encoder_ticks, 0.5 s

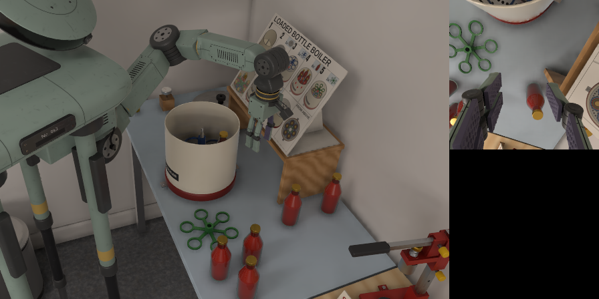R joints -9 114 75 100 64 100 1, 544 -334 1012, 0 1 -100, 99 -13 0, 55. Torso joints 610. Base. Camera -390 -830 1810, 65 43 -63, 59 -81 6
1944,3341,2896,3189,2771,3188,2060,55,610,0,0,2048

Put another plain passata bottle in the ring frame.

2159,3331,3010,2998,2821,3158,2011,55,610,0,0,2048
